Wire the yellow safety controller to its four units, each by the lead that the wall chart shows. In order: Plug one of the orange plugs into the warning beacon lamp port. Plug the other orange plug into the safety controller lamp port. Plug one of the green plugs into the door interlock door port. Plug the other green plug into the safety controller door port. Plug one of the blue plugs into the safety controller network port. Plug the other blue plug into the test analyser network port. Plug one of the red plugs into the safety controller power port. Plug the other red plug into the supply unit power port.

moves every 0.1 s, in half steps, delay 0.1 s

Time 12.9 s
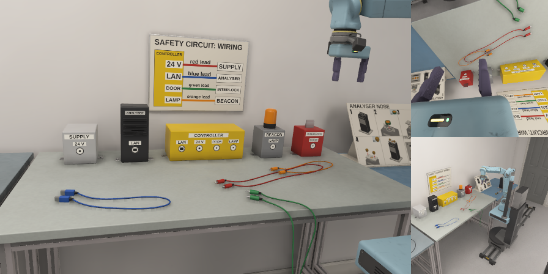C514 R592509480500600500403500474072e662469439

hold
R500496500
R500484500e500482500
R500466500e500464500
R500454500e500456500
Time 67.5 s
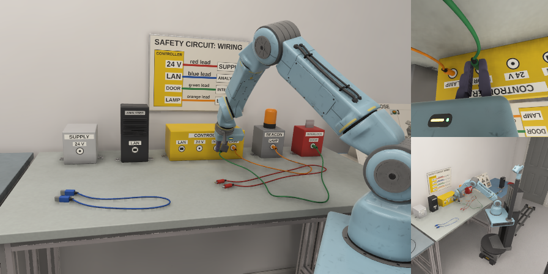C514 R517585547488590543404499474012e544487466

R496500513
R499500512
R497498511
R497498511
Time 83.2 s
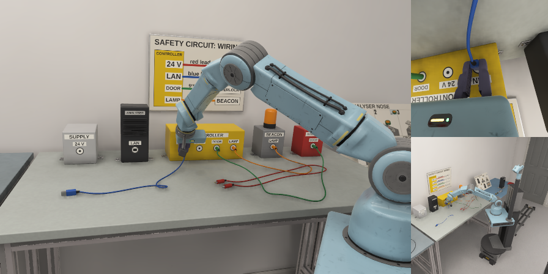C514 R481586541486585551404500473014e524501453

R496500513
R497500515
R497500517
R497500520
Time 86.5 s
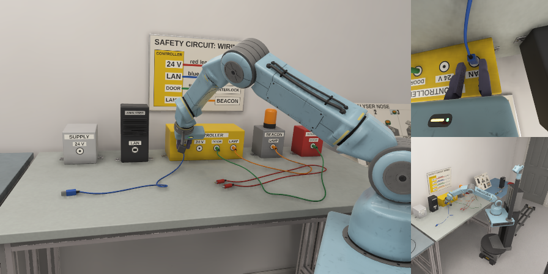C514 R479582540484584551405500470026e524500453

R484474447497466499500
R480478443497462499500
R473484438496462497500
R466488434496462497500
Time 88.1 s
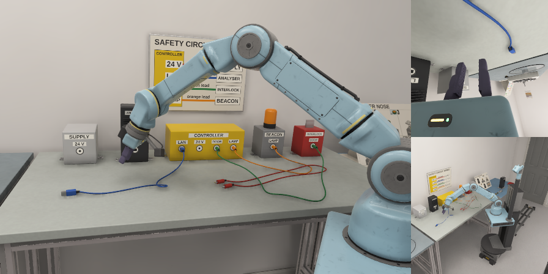C514 R440578479457590505487500401026e529491449

R444508425501462497500
R447512433501464497500
R458522445499468498500
R476528465499474498500
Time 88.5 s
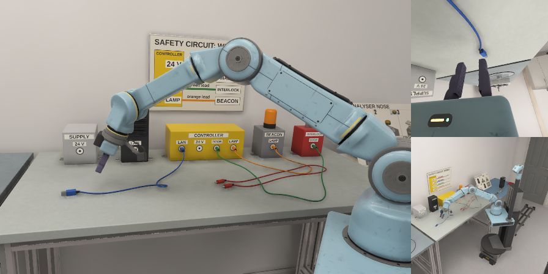C514 R428580463459591494515500401026e522499447

R486526482499482498500
R494522492500490500500
R499512498500496500500
hold
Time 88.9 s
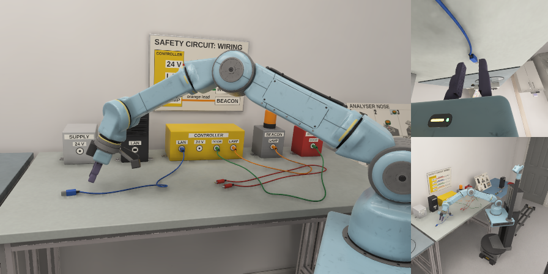C514 R425586460461591489527500404026e518506448

hold
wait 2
R500514504
R499526507500502500500
R499536507500504500500
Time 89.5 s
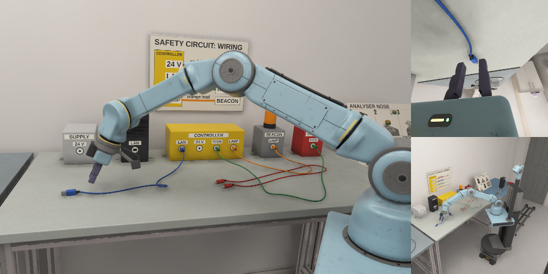C514 R425587460461591489527500404026e518507448

R499536507501504502500
R499532507
R498524505500502500500
R499518503
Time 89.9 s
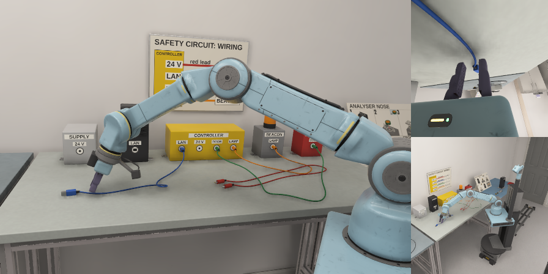C514 R425594462460591490525500403026e517511449

R499514503500500500494
R500508504
R499502507
hold
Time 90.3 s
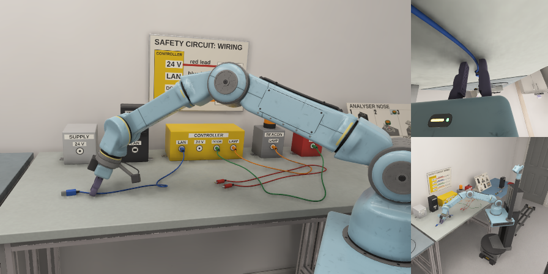C514 R425597463460591490524500403020e516514450

R499502503500500500481
hold
hold
hold
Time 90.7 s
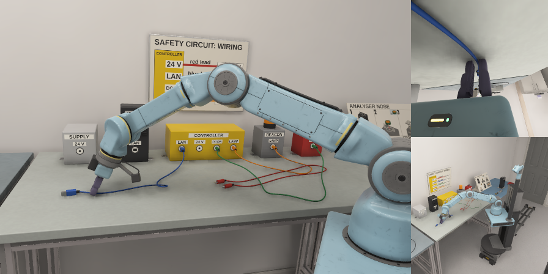C514 R425597464460591491524500403004e516514450

hold
hold
R511494499
R525486501500502500500
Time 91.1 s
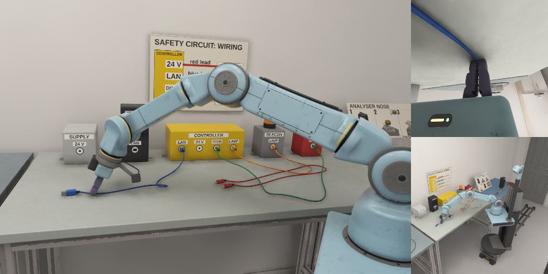C514 R425597463460591490524500403003e516514450

R543486505500508500500
R552494505500512500500
R559498506500514500500
R560498507499516498500
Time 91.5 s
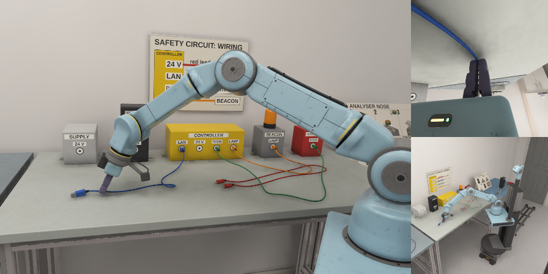C514 R433595464460591492519500402003e521505451

R556500508499514498500
R547502505502512499500
R533506503502508499500
R516508501500504500500
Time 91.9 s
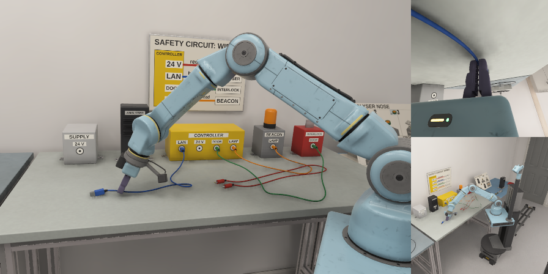C514 R445595465459591497508500400003e526495451

R505506502
hold
hold
hold
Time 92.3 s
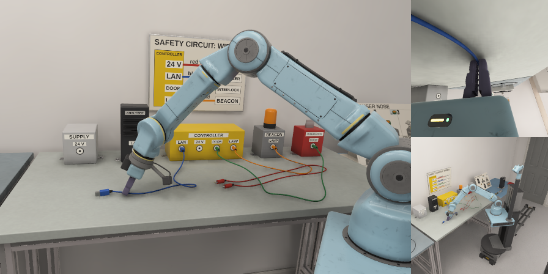C514 R447596465459591498507500400003e527495452

R500500500500500500523
hold
hold
hold
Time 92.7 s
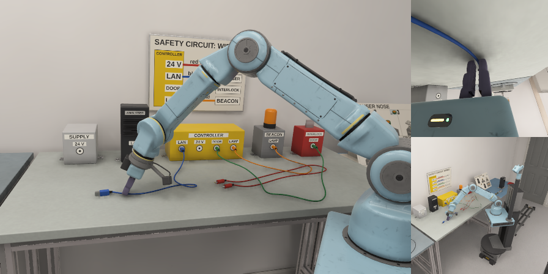C514 R447596465459591498507500400012e527495451

hold
hold
R500498500
R500482500
R501462497
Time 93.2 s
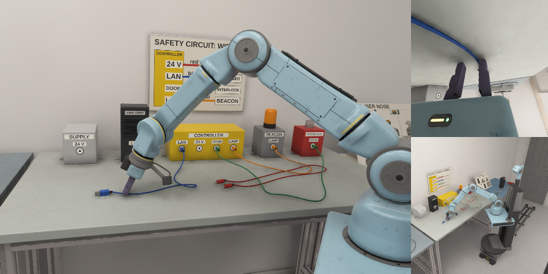C514 R447596465459591498507500400026e527494451

R501444497
R501440497
R499452498
R499470498
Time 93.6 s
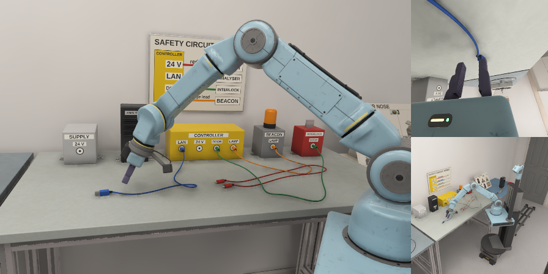C514 R447585465459591498507500400026e531488449

R500486500
hold
hold
hold
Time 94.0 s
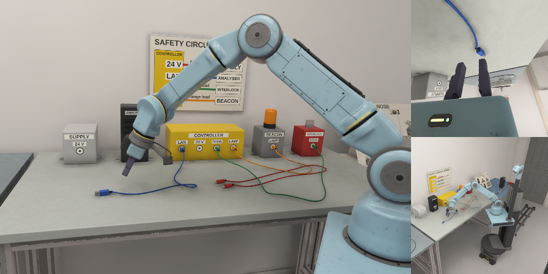C514 R447581465459591498507500400026e532486448

hold
R493500499496496502500
R486500498493492504492
R479500498490486507500e499522530
R473500496487482509500e500530540
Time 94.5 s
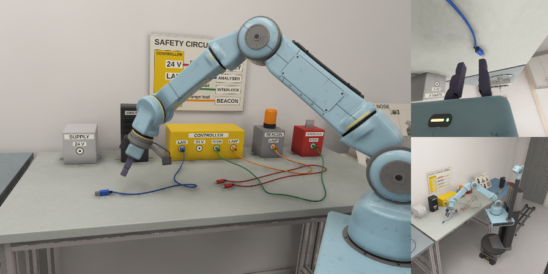C514 R446581465458591494510498400022e532488451

R467502497485480510500
R463506499483478511500
R464510496483476511500
R468512499482476509500
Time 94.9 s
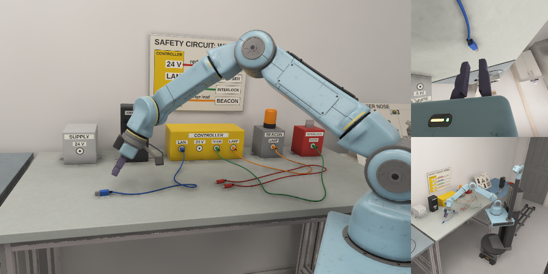C514 R439582464454586478525489404018e531496460

R472512498484480508500
R479512499488486508500
R487510497494490505500
R493508499496494502500
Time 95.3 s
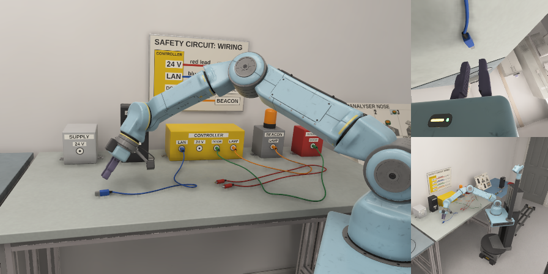C514 R433585463453580462540480410018e529509468

hold
R500500500498500501500
hold
hold
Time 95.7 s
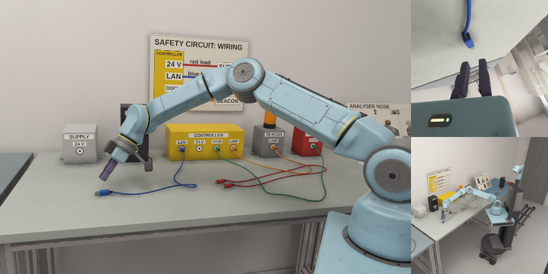C514 R432586463454579459542479412018e529512469

hold
R503516505
R507530510
R507534510500502500500
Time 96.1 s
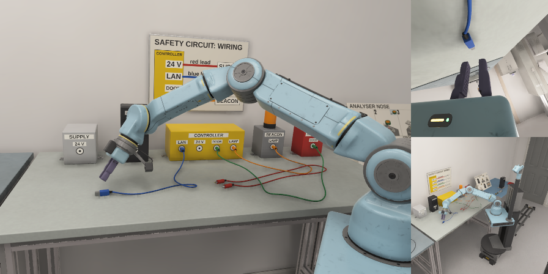C514 R432586463454578459542479412018e529512469

R505526506
R504520503
R501514502
R501508497496500497500
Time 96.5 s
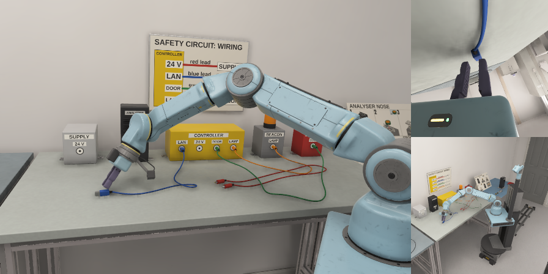C514 R434593465453578459542479412018e529515471

R502504495493500495500
R503502492490500494500
R503504492488500495500
R504504494488500495500
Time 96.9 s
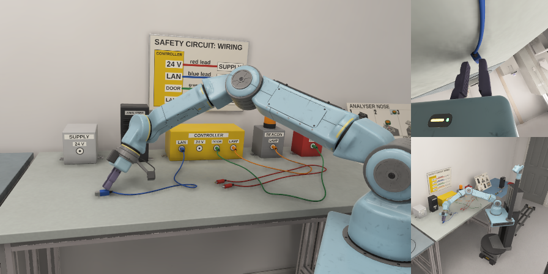C514 R434593464455578456541474413018e528517471

R502504495490500494500
R501504493494500496500
R503506492
R504506494
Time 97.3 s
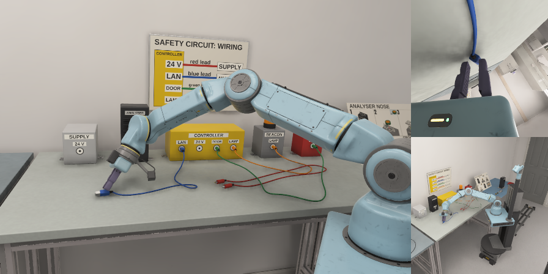C514 R435593463458576450540466415018e528519472

R502506495
R502504495512500505500
R503504492523500511500
R504504494527500513500
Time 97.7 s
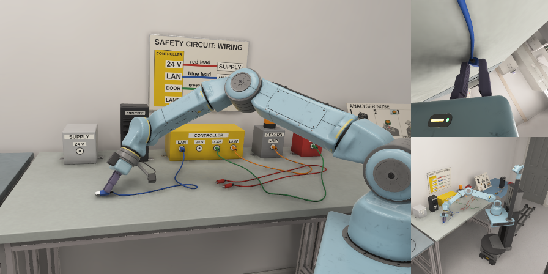C514 R435594462457577453540470414018e529518472

R503504496527500513500
R503504496527500513500
R502504495526500511500
R501504497517500507500
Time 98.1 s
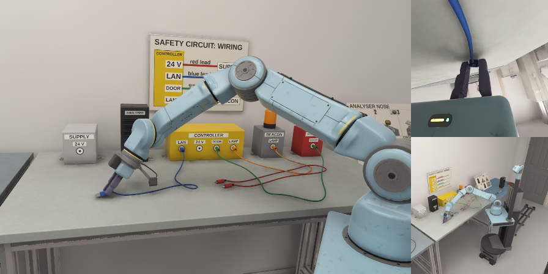C514 R436595460449580469542492410018e530510469

hold
hold
R500500500500500500491
R500502500500500500491
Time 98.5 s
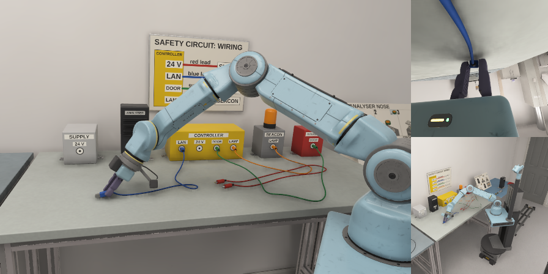C514 R436596460446580475542500409018e530507468

R500502500500500500493
R500502500
hold
R500506500
R500508500500500500508
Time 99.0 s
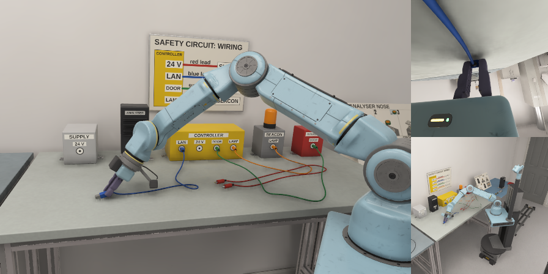C514 R436596460446580475542500409014e530507468

R500510500
R500510500
hold
R497508499499500498507
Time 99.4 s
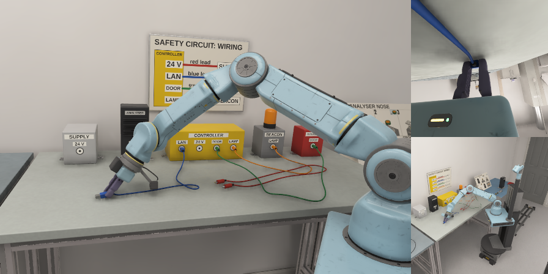C514 R436597460446580475542500409015e530508468

R497506499499500498490
hold
hold
hold
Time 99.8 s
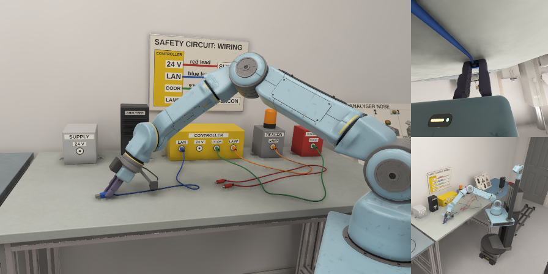C514 R436597460446580475542500409014e530508468

hold
hold
R499504498
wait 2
R499486503500502500500
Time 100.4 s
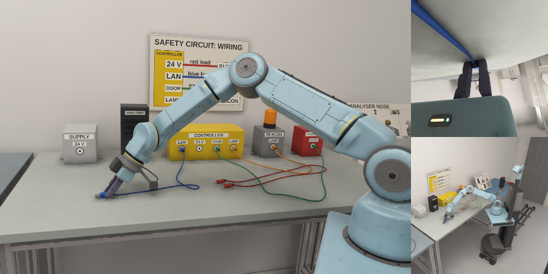C514 R436597460446580475542500409014e530508468

R500466509500508500500
R503452523502518499500
R503452537501528497500
R502460544500534500500
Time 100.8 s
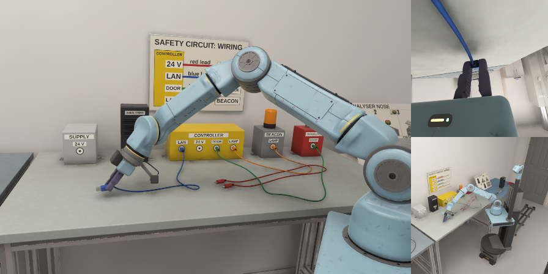C514 R436591463444580479536500407014e531503466

R504472547500538500500
R505480549500540500500
R504482547500538500500
R504486547500538500500
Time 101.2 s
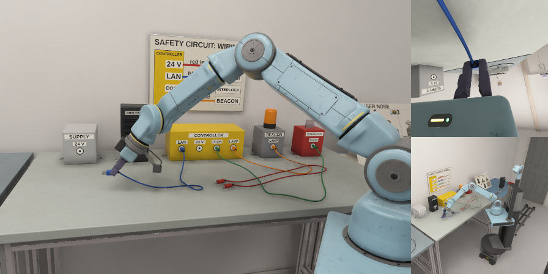C514 R437584473441580494509500400014e532495460

R504486547502538499500
R506488546502538499500
R506490546500538500500
R507490548500540500500
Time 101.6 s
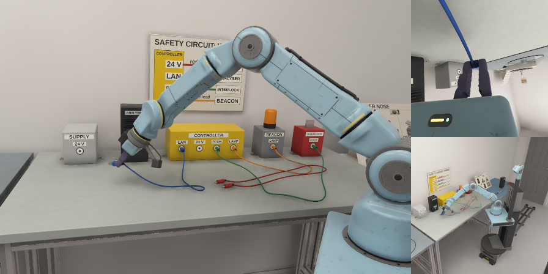C514 R438581483442581511481500402014e530492452

R506490546502540499500
R506488546502538499500
R507490548500538500500
R509490549500540500500
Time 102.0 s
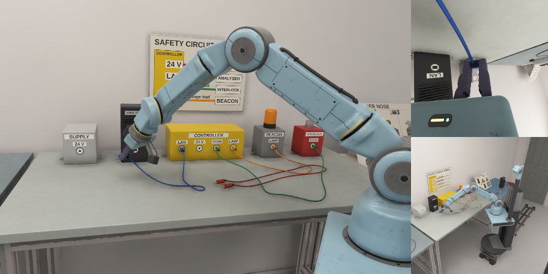C514 R439578493448580528453500412014e524492443

R508488546502540499500
R506490546502538499500
R507492548500538500500
R507492548500538500500
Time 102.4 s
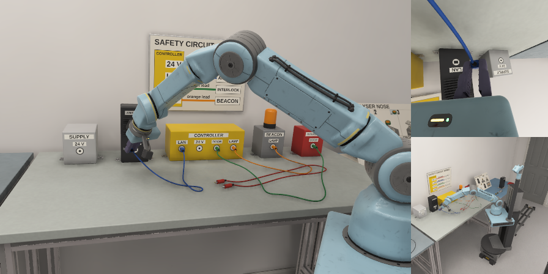C514 R441576504458580542430500429014e518497434

R505492545500538500500
R504496547499540498500
R502498548501538497500
R500500545502532499500
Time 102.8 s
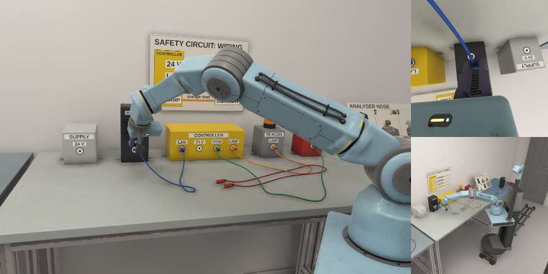C514 R442574512469581551414499449014e512508432

R499502537501526502500
R498504528500518500500
R497504517500510500500
hold
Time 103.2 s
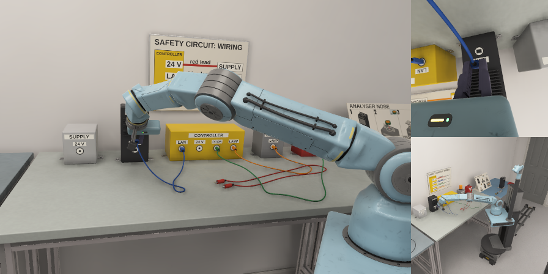C514 R442574521482580557405500470014e509519437

R500500500500502500500
hold
hold
hold
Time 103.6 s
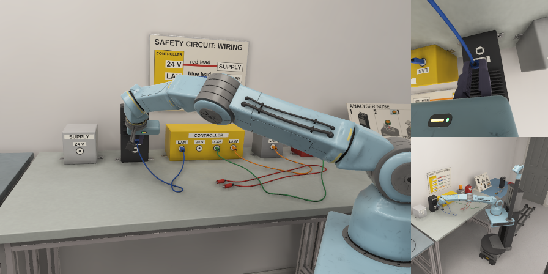C514 R442575522484580557404500473014e509521438

R496518502503500501500
R496538505505500502500
R494550505505500502500
R493548508505500502500
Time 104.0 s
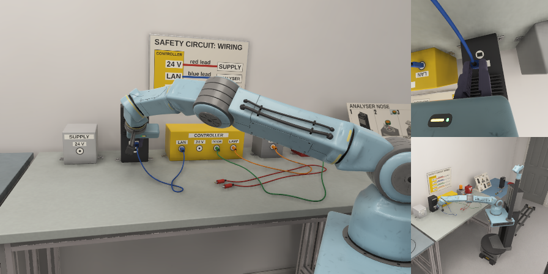C514 R441579523484579559404500473014e508523438

R492532515
R494514519
R496502518
R497500515
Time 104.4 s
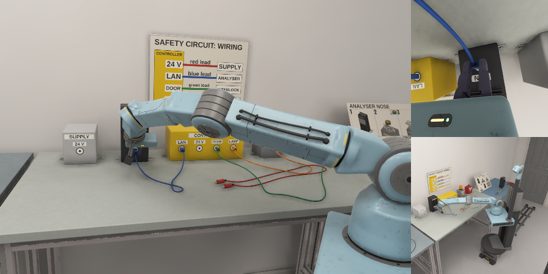C514 R440586526483578560404500473014e508530441

R496498513
R497500513
R497500508
hold
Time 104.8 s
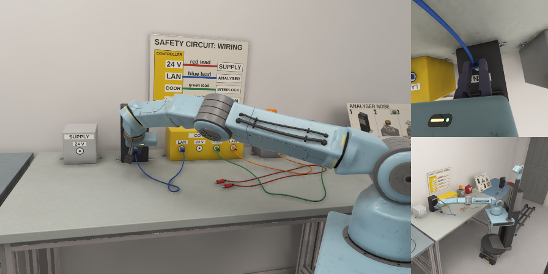C514 R439586528483578560404500474014e509533445

hold
R497500508
R497500513
R498500514
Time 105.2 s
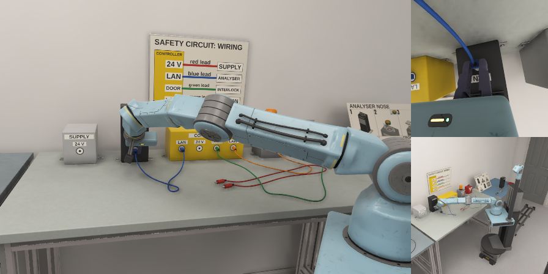C514 R439586529484578560404500474014e509534446

R499500516
R501500520
R502500521
R504500516
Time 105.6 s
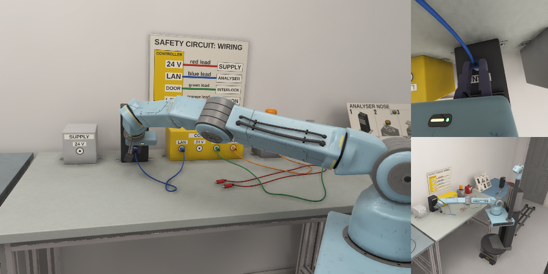C514 R439586530483578560404500473014e510535448

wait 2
R503500510
R501500506
R499500503
R499500498
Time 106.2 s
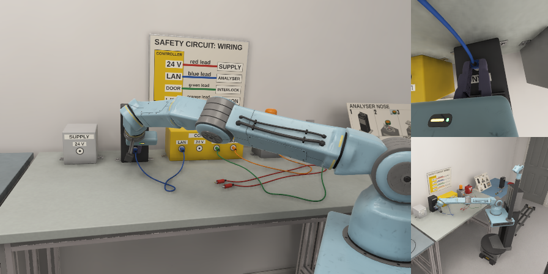C514 R439586531483578560404500473014e510535449

hold
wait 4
R498500496
hold
hold
